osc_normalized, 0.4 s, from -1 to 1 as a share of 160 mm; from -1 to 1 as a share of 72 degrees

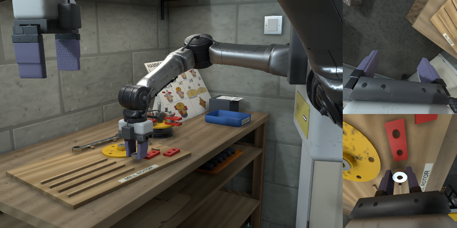R 539 -122 40, 0 0 -100, -94 35 0, 32. L 516 347 352, 0 0 -100, 0 -100 0, 94. Base. Camera 214 846 404, 21 -95 -23, -98 -21 -1

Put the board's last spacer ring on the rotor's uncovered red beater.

[0.031, -0.341, 0.259, 0.000, 0.000, 0.000, 1.00, 0.000, 0.000, 0.000, 0.000, 0.000, 0.000, -1.00, 0.000, 0.000, 0.000]
